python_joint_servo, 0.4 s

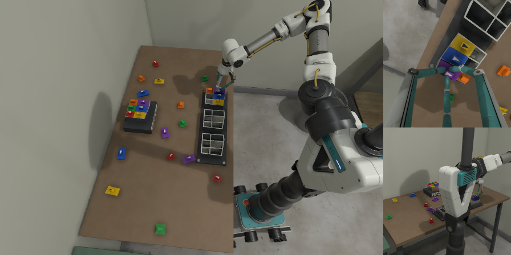R joints 61 116 -92 123 83 -56 21, 230 -627 953, 5 -1 -100, 98 -21 5, 10, tips 0 -10 198, 10 6 199, -11 6 199. Torso joints 473. Base. Camera 503 196 1946, -6 -50 -86, -99 12 0
arm.servo_j([1.066, 2.023, -1.610, 2.143, 1.454, -0.984, 0.370])
arm.gripper.move(0.010)
arm.move_thumb(0.000, -0.010, 0.198)
arm.move_index(0.010, 0.006, 0.199)
arm.move_middle(-0.011, 0.006, 0.199)
torso.move(0.473)
base.move(0.000, 0.000, 0.000)

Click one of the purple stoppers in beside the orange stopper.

arm.servo_j([1.062, 2.018, -1.618, 2.140, 1.446, -0.974, 0.366])
arm.gripper.move(0.001)
arm.move_thumb(0.000, 0.002, 0.194)
arm.move_index(-0.010, -0.005, 0.190)
arm.move_middle(0.010, -0.003, 0.190)
